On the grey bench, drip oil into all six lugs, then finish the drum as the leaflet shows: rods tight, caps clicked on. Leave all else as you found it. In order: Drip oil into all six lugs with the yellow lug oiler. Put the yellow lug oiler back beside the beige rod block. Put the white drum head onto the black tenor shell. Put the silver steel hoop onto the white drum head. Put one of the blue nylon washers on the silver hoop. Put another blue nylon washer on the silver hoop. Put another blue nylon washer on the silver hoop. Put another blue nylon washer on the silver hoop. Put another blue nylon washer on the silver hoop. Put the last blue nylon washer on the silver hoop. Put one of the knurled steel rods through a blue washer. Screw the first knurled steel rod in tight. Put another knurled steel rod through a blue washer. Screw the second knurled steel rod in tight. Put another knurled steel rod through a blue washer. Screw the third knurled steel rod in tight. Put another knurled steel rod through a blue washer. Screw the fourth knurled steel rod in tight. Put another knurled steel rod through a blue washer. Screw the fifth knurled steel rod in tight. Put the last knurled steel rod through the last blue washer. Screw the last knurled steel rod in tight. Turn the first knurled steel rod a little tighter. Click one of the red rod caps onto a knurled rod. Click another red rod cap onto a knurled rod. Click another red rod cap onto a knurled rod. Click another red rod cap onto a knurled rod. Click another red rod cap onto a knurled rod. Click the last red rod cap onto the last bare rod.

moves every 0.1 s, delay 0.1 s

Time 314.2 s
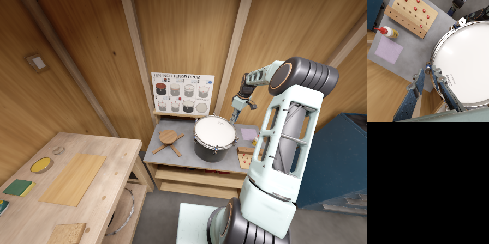C546 R583643395500600501424500435023e568536316

R500500500500441500500
R500500500500441500500e518507496
R500500500499441500500
R500500500500441500500
R500500500500442501500
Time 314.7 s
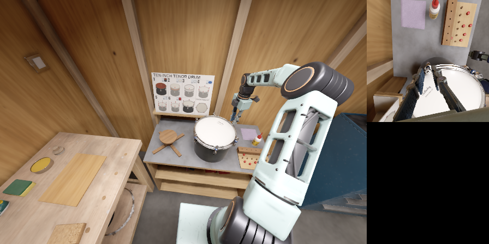C546 R583642395500600500534500406023e576539314

R500500500500455500485
R500500501500478500500
R499501500500494500500
hold
hold
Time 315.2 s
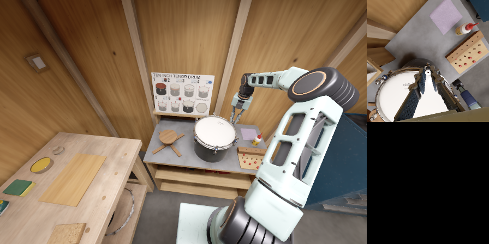C546 R583642395500600500583500445015e581541313

hold
R499500500500513500500
R499500500500536500500
R499501500500553500500
R498501500500559500500
